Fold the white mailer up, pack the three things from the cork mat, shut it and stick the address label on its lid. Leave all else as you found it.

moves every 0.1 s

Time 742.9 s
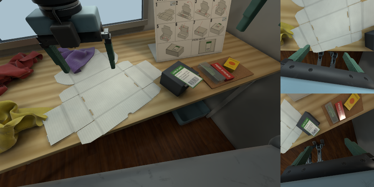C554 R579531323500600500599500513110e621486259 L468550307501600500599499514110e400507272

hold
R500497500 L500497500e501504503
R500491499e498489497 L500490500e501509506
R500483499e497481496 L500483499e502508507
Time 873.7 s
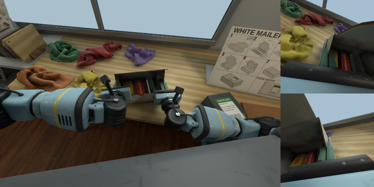C554 R528601343490508599599503510002e610592274 L475599336486543589598496518002e407559283

L499503499498500500520
hold
hold
hold
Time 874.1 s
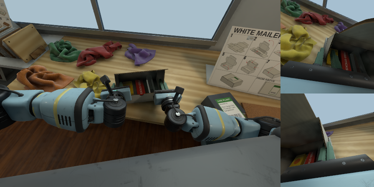C554 R528601343490508599599503510002e610592274 L474600335486544589598496517022e407560282

L499497495499502501528
L496487480498505502500
L487479475495512504500
L473477488490522508500e446460474
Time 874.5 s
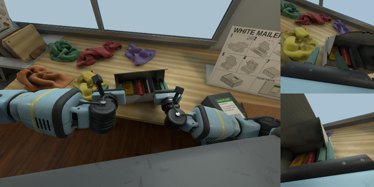C554 R528601343490508599599503510002e609592274 L471594328496549587600501504050e400556280

L463479501487528510500e434449459
L462481506487529510500e444452453
L466481508487529509540e457457454
L478480508488527508540e475460467
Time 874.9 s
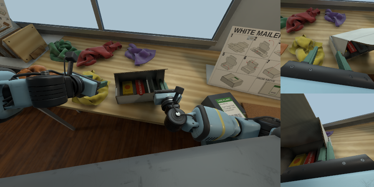C554 R528601343490508599599503510002e610592274 L455586331522566572591513461067e377535262

L490477507490524507532
L497477506491522508500
L501478505490522508500
L505476505490523508500
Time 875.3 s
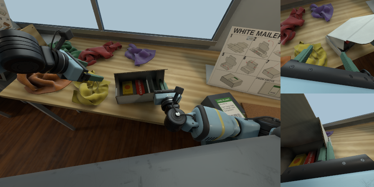C554 R528601343490508599599503510002e610592274 L454577334535578552571514431092e375522258

L508474504490524508500
L514474504489525509500e520493521
L525476506489526509500e531496532
L537480507489526509500
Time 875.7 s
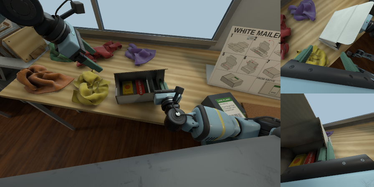C554 R528601343490508599599503510002e610592274 L462565336538589524539508408092e384517266

L549486509491522507500
L556495510493516506500
L556500510495511504500e557498531
L552503510497508503500e553498523
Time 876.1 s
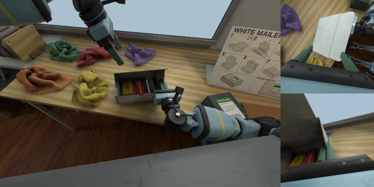C554 R528601343490508599599503510002e610591274 L486563340535594506516500401092e408515282

L547507509499504502500e546501517
L544510507e539505513
L543512506e537508511
L536510505e533505508
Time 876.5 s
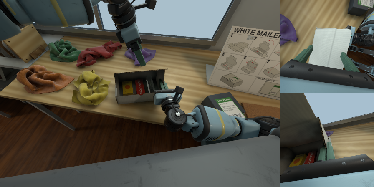C554 R528601343490508599599503510002e610592274 L505567343534594504514500401092e427517288

L519505503
L505502501
hold
hold
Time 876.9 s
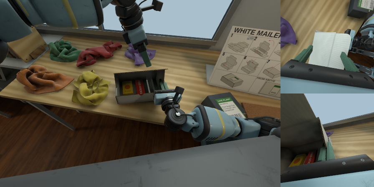C554 R528601343490508599599503510002e610591274 L508568343534594505514500401092e432517289

L501507491
L502514483
L501519483
L501522487
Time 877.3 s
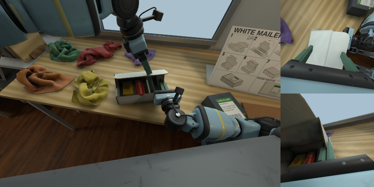C554 R528601343489508599599503510002e610592274 L508572338534594506514501401091e428518289

L501526492
L500529498498501500512e501512503
L499530508494501499500
L498530515490500499488
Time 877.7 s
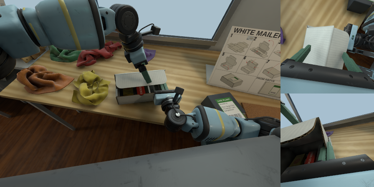C554 R528601343490508599599503510002e610592274 L509585338536593499514493401104e428524290

L498524514495500500500
L498516510502500501462
L498509508502500501500
L499508506498500500500
